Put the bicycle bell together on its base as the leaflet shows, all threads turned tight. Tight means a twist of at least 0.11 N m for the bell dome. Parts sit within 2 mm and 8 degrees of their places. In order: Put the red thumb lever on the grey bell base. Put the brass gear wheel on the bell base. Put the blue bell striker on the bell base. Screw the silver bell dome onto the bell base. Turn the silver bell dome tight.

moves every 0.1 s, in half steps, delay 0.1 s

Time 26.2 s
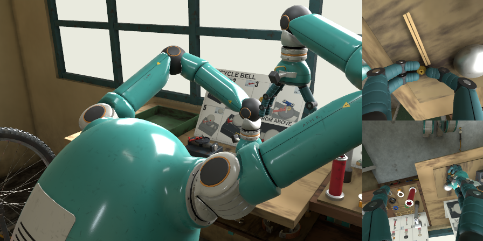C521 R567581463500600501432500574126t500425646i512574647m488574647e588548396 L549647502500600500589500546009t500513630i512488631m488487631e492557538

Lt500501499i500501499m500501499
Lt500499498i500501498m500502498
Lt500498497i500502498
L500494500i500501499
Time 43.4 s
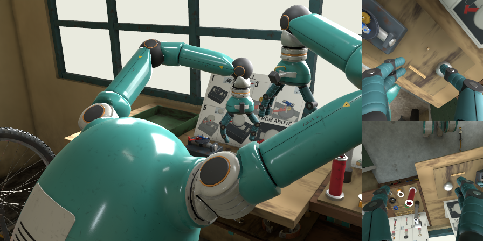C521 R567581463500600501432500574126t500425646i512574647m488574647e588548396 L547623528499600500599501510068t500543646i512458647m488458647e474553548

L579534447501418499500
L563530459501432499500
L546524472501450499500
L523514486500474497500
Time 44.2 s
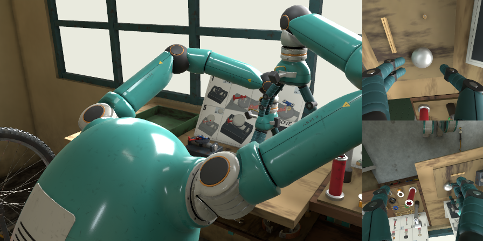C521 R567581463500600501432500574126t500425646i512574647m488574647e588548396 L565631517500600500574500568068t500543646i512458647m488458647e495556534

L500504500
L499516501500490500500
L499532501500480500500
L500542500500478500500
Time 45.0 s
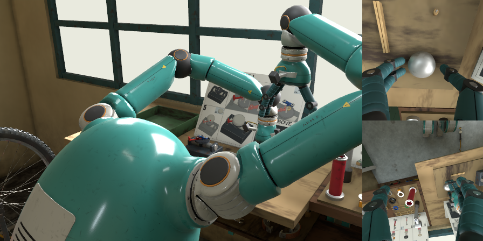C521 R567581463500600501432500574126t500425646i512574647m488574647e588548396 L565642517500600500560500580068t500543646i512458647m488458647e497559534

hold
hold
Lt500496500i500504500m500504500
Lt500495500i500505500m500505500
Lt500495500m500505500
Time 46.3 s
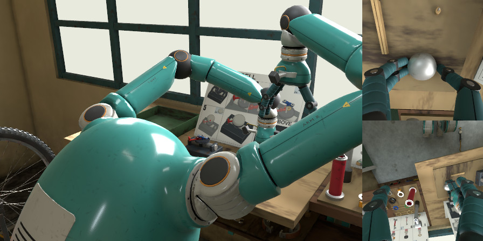C521 R567581463500600501432500574126t500425646i512574647m488574647e588548396 L565643517500600500561500580055t500536646i512464647m488465646e497560534

Li500505500m500500501
Li500505500m500500501
Li500505500
Li500506500
Lt500497499i500503499m500502499
Lt500493499i500506499m500505499
Lt500489498i500509498m500508499
L501500501t500489498i500510498m500508499
L501494501t500489498i500511498m500509499
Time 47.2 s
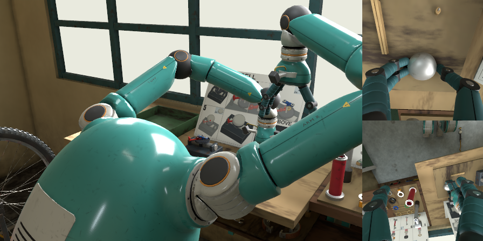C521 R567581463500600501432500574126t500425646i512574647m488574647e588548396 L565643517500600500560500580051t500534645i512467647m488466646e497560534

L499484501
L495474503500492500500t500488498
L484470509500478500500
L463466523500460500500e462458509
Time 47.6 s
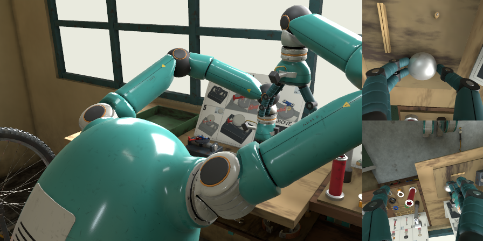C521 R567581463500600501432500574126t500425646i512574647m488574647e588548396 L564639518500600500557500582050t500534645i512467647m488467646e496559534

L441466536500442500500e442454523
L423464547500428500500e419472549
L411464555500418500500e407486559
L409462558499414501500e400494558
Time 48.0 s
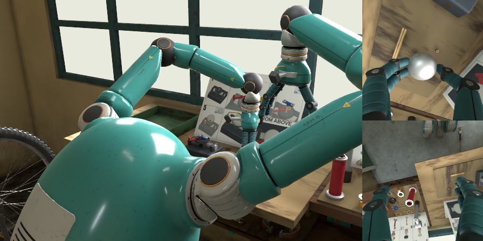C521 R567581463500600501432500574126t500425646i512574647m488574647e588548396 L550632526501600500514500599050t500534645i512467647m488467646e484551540

L408462555500414503500e400504553
L408464555500414503500e399512547
L410464556500414503500e397508534
L418468550500422500500e408510525
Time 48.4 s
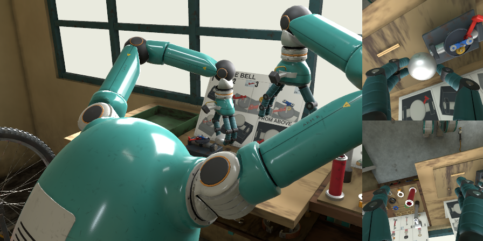C521 R567581463500600501432500574126t500425646i512574647m488574647e588548396 L530624538500600500451500587050t500534645i512467647m488467646e461551552

L429474544500432500500e419514519
L447488533500448503500
L464500522500464503500
L482502511500480500500
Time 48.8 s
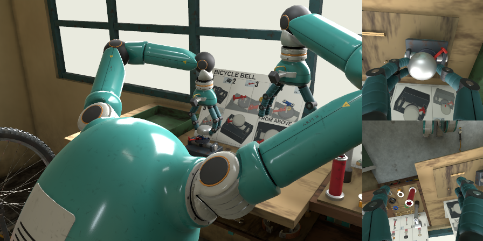C521 R567581463500600501432500574126t500425646i512574647m488574647e588548396 L516620547500600500418500557050t500534645i512467647m488467646e444554556

L496502504500494500500
hold
hold
L500506497
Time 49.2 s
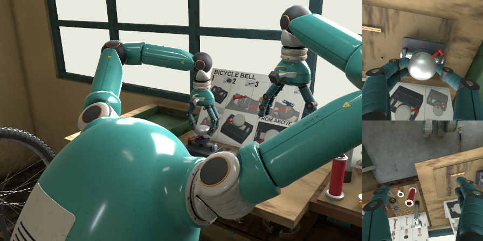C521 R567581463500600501432500574126t500425646i512574647m488574647e588548396 L515620548500600500415500552050t500534645i512467647m488467646e441554557

L498514496
L499518499
L500518500
L500516500
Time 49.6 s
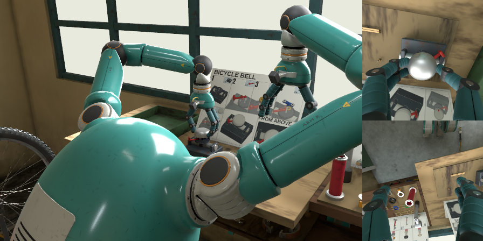C521 R567581463500600501432500574126t500425646i512574647m488574647e588548396 L514623547500600500415500552050t500534645i512467647m488467646e442555557

L500512500
L500508500
L500506500500502500500
L500504500500512500500
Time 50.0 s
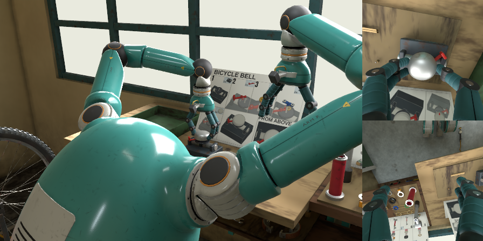C521 R567581463500600501432500574126t500425646i512574647m488574647e588548396 L514626547500600500415500552050t500534645i512467647m488467646e442556557

L500502500500526500500
L500502500500546500500
L500502500500566500500
L500502500500588500500e503506503
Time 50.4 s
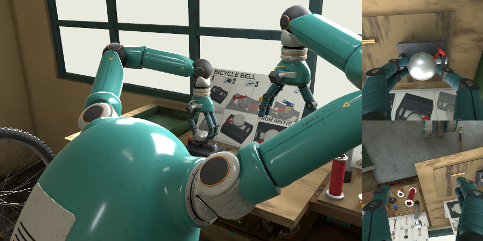C521 R567581463500600501432500574126t500425646i512574647m488574647e588548396 L514626547500600500431500573050t500534646i512467646m488467646e442557558

L501502499500604500500
L501504499500610500500
L501502499500610500500e502510504
L501502499500612500500
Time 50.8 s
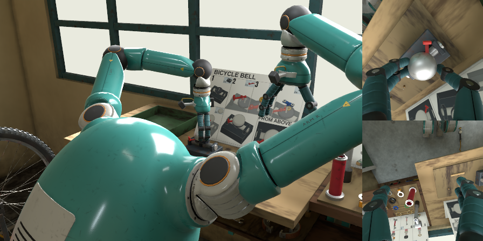C521 R567581463500600501432500574126t500425646i512574647m488574647e588547396 L514626547501600500501500600050t500535646i512468646m488467646e442559559

L501502499500612500500
L501502499500612500500e503508503
L501502499500612500500
L501502499500612500500
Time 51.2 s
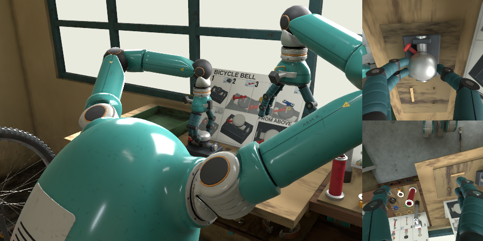C521 R567581463500600501432500574126t500425646i512574647m488574647e588548396 L515626548500600500575500567050t500534646i512468646m488467646e442561560

L501502499500610500500e502510504
L500502497500610500500
L500502497500612500500e503506503
L500502497500612500500
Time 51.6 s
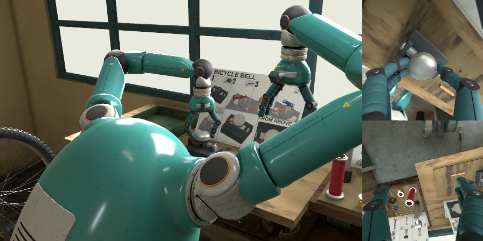C521 R567581463500600501432500574126t500425646i512574647m488574647e588548396 L515626547500600500599500490050t500534646i512468646m488467646e442563561

L500502497500612500500
L500502497499612501500e500508503
L500502497499612501500
L500502497499610499500
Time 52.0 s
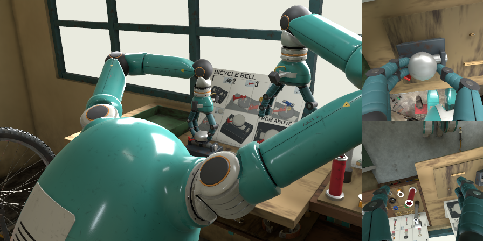C521 R567581463500600501432500574126t500425646i512574647m488574647e588548396 L515626547500600500559501419050t500534646i512467646m488467646e442565561

L499502499499610499500e497508503
L499502499500612500500
L500502497500612500500
L499502499500612500500e501506501
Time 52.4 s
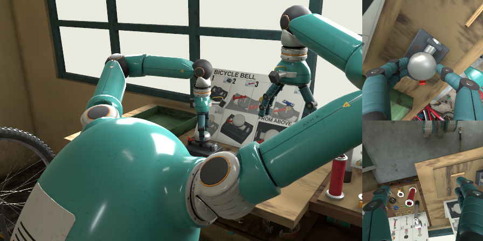C521 R567581463500600501432500574126t500425646i512574647m488574647e588548396 L515626547500600501480501402050t500534646i512467647m488466646e442567562

L499502499497612500500
L500502500497612500500
L500502500500604500500e501504501
L501502499500564500500
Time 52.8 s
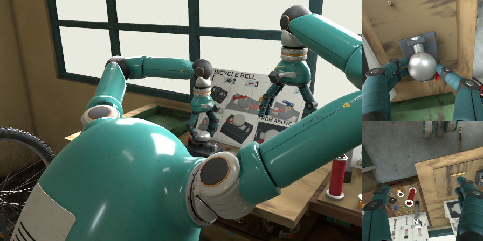C521 R567581463500600501432500574126t500425646i512574647m488574647e588548396 L514626547500600500414500449050t500534646i512467646m488466646e442569563

L501502499500522500500
hold
hold
L500498500t500494499i500505500m500505499
L500496500t500499500i500501500m500501500
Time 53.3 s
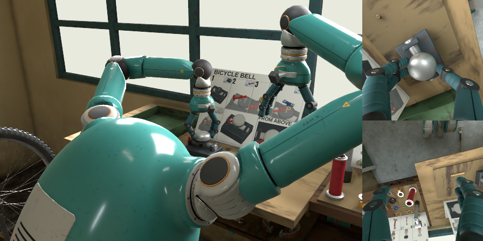C521 R567581463500600501432500574126t500425646i512574647m488574647e588548396 L514626547500600501406500466050t500534646i512467646m488466646e442569563

L501492499500494500500t500502500i500499500m500499500
L501490499500484500500t500503500i500497500m500497500
L500492500500464500500
L500498500500442500500m500499500
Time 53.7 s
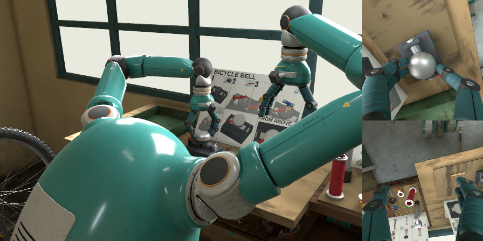C521 R567581463500600501432500574126t500425646i512574647m488574647e588548396 L515624547500600500409500458055t500537646i512465647m488464647e442568562

L501502501500416500500
L501502501500396500500e500492497
L500500500500388500500
L500498500500386500500e498488496
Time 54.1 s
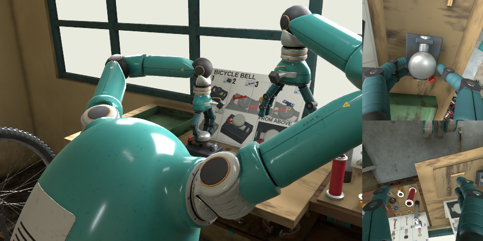C521 R567581463500600501432500574126t500425646i512574647m488574647e588548396 L515624547500600500455500411057t500537646i512464647m488464647e442567562

L500500500500386500500
L500500500500386500500
L500500500499386501500e501488496
L500500500501386501500
